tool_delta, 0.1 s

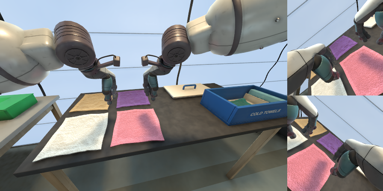R 36 228 425, 1 100 0, -35 0 94, 30, tips 21 32 153, 30 83 155, 6 83 155. L -154 227 391, 0 100 0, 4 0 -100, 30, tips 21 -33 153, 30 -83 155, 6 -84 154. Base. Head -11 29. Camera 408, 0 48 88, 100 0 0

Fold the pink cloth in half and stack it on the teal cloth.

R499500503500500500501t500499500i500501499m500500500 L501500503t500500500i500500500m500500500 B500500500 E500500
